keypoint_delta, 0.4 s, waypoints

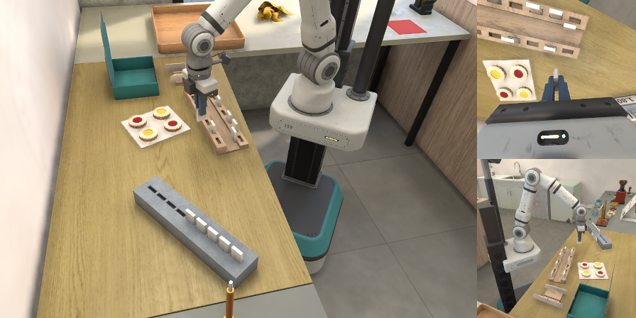R -85 664 929, 1 100 1, 64 0 -77, 7. Base. Camera 1612, 3 68 73, 100 -4 0

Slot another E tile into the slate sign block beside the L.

R488502375516501497483501498 B500500500
